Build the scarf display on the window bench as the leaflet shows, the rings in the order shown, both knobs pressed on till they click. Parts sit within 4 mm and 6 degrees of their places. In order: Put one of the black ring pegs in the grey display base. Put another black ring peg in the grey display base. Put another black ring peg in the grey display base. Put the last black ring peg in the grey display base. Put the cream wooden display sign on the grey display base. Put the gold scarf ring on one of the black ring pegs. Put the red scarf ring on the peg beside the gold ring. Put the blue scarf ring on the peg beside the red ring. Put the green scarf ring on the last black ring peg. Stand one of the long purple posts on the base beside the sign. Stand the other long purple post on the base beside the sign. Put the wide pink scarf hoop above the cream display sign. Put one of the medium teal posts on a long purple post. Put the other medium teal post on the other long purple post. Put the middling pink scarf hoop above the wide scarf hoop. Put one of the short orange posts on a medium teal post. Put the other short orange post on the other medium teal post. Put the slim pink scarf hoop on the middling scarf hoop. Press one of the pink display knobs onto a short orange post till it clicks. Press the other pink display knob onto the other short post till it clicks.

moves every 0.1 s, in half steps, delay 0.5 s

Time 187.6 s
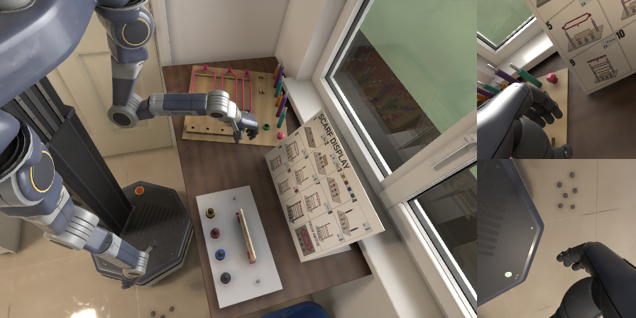C558 R416800300424558529541578452096t515488623i521606624m504606625r487607622l472604602e415677304 L528705403500600500411500454038t515480624i521427625m504427625r488426622l472424609e428675399

L562524569500470500500
L539538546500478500500
L516544517501488498500
L501528504
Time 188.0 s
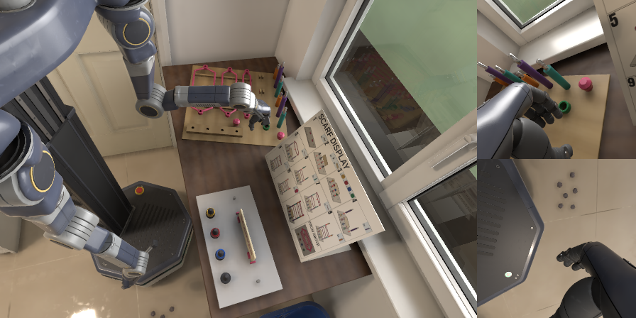C558 R416800300424558529541578452096t515488623i521606624m504606625r487607622l472604602e415677304 L542706421500600500428499431038t515480624i521427625m504427625r488426622l472424609e445677412

L496508499
hold
hold
hold
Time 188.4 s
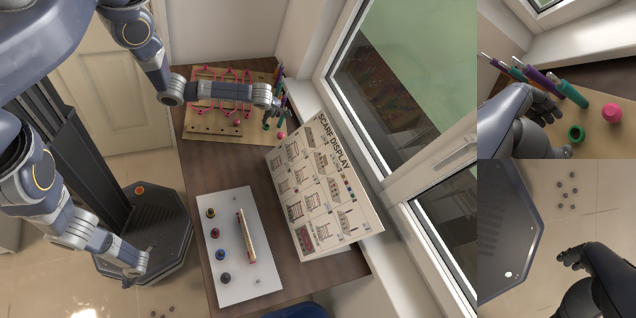C558 R416800300424558529541578452096t515488623i521606624m504606625r487607622l472604602e415677303 L553714434500600500443500418038t515480624i521427625m504427625r488426622l472424609e460673422

hold
L499498498
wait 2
L498498499
hold
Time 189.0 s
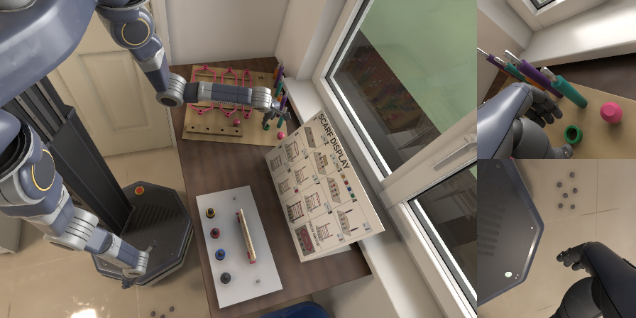C558 R416800300424558529541578452096t515488623i521606624m504606625r487607622l472604602e415677303 L553715434500600500443500418038t515480624i521427625m504427625r488426622l472424609e459673422

hold
L501518498
L504536499
L502540499
L500534500
L498520499
hold
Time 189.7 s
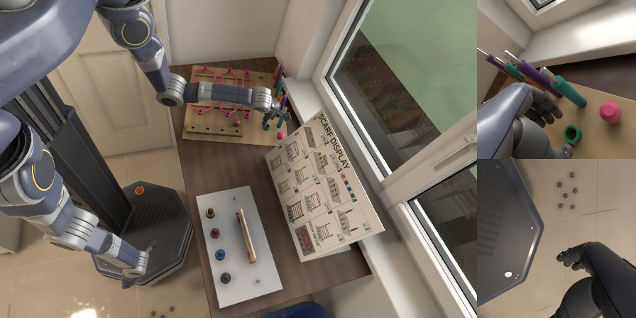C558 R416800300424558529541578452096t515488623i521606624m504606625r487607622l472604602e415677303 L553715433500600500443500418038t515480624i521427625m504427625r488426622l472424609e460673421

hold
L498498499t500496500i500504500m500504500r500505500l500504500
Lt500495500m500505500r500506500l500505500
Li500504500r500506500
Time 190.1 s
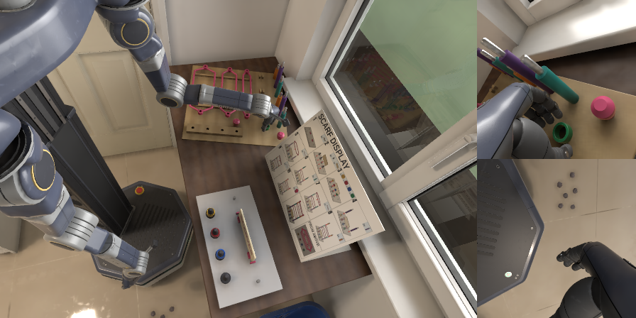C558 R416800300424558529541578452096t515488623i521606624m504606625r487607622l472604602e415677303 L554724433500600500443500418038t515480624i521427625m504427625r488426622l472424609e460673421

Lt500496500i500504500m500505500r500506500l500505500
Lt500496500i500504500m500505500r500506500l500505500
Lt500496500i500504500m500505500r500506500l500505500
Lt500501500i500505500m500505500r500506500l500506500
Lt500498500i500501500m501500500r500503500
